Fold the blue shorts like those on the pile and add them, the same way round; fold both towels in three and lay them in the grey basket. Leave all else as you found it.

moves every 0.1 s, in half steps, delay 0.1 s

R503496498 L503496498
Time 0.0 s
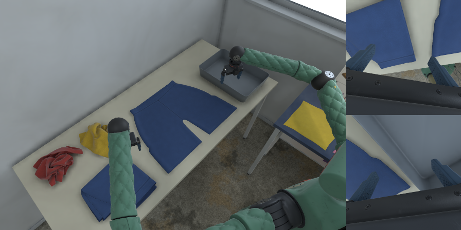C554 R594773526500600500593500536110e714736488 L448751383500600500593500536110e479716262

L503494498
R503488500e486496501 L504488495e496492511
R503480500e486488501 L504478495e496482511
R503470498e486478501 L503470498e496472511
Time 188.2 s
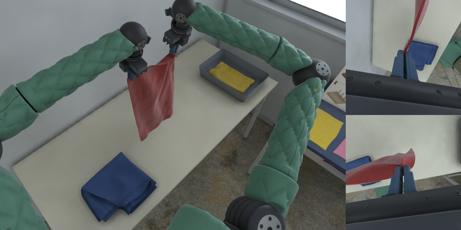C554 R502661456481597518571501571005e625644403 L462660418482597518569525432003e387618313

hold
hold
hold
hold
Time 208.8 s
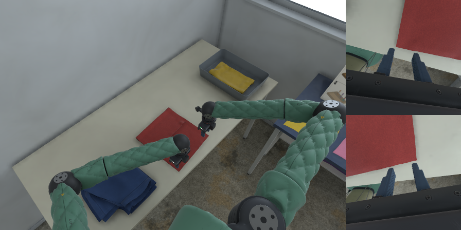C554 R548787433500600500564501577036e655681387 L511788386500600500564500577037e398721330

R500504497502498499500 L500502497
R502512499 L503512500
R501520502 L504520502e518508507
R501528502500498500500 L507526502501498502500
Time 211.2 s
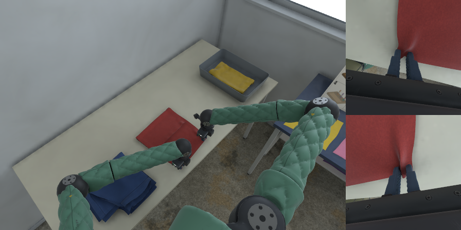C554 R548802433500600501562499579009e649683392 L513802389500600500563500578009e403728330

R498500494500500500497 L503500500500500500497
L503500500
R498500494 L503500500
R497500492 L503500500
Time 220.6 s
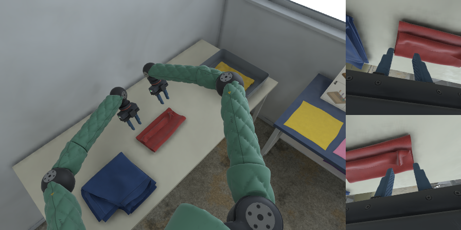C554 R490774484535589472563499578040e564679424 L451774437533590472564500577040e395714330

hold
L500496497
L500496497
hold
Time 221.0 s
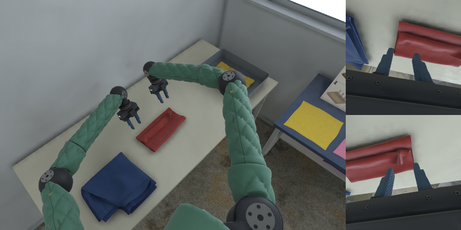C554 R489773484533591473563500578040e566677424 L451773437532591474564500577040e393713330

hold
R501494494
L499494496
hold
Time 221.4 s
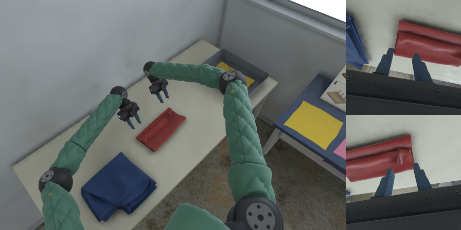C554 R490773484533591473563500578040e566677424 L451772436532591474564500577040e393713330

hold
hold
R504496495500492503500 L502498493503506500500
R507496490499484506496 L507498490506514501496
R514496485499476508500 L510498487508524501500e520494513
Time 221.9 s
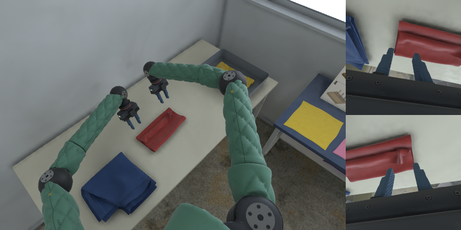C554 R490773484533591474561500579040e567677424 L451772436532591474565499576040e393713329

R514496482498470511493 L512498486510530500493
R517498482500468513500 L514498485513534500500
R516502481500466513497 L514502485513534500497
R514502482498466511500e512508499 L513502488511534502500
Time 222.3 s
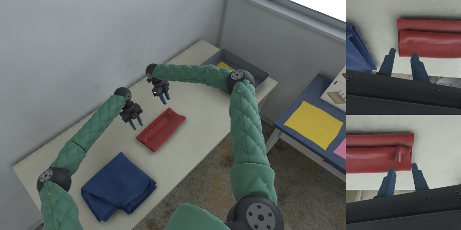C554 R493773481531593480543505590033e575676424 L454773434526593475580494560033e392712329

R514502482498466511497e512506499 L515502486511534502497e518496514
R512502483497468512500e518510497 L516502488513532500500
R511500482498468514497 L514502489513532500497
R513504480500468513500 L518508487513534500500
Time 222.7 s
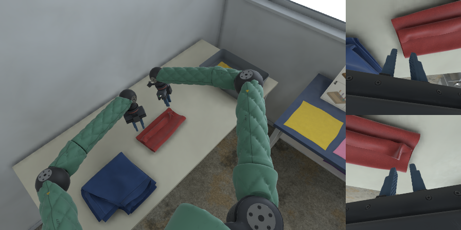C554 R496775477526595486518509598027e583675422 L457774432519596478592491538027e391710329

R513502480498468511497 L519504488513532500500
R513504480498466511500 L517506490511532502500
R510506480500466513500 L518506491511534502495
R510506480498466514500e519512496 L520508490513534500500
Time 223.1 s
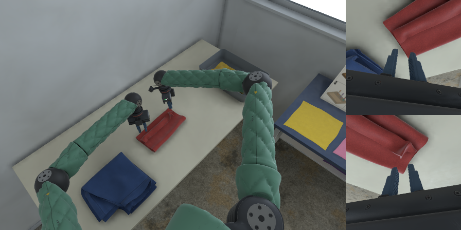C554 R499776474520598491492511599021e592676421 L461776430513598483599489513024e391711329

R510506480497468512495e515512496 L520508490513532500497
R512508479498468511500e515514496 L518508491513532500500
R510508477498468511497e515516496 L521510492511534502497
R510508480500468513500e516512495 L518510491511532502500
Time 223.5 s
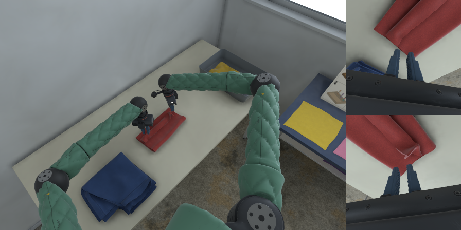C554 R501779470513599494467510594016e600677419 L465778428509599489598490486016e390711328

R509510478500466513500e515514496 L523512490511532502500
R508516474503468510500e515520496 L524516492511530504500e518510507
R504522469506472508500e512522496 L528522491508530507500e526502515
R506530468507472510500e512520496 L527530492507530510500e534508519
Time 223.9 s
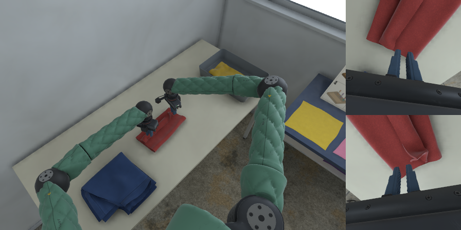C554 R503782465505600496444506583013e607678416 L470782427505600495592494462013e391712329

R503536470507472510500 L526536495507528510500e534516515
R501538474507472510500 L521540494509528508500e530518513
R498538481506474508500 L513538498508526507500e526516511
R498538491504484505500 L505538496504516505500e523520508
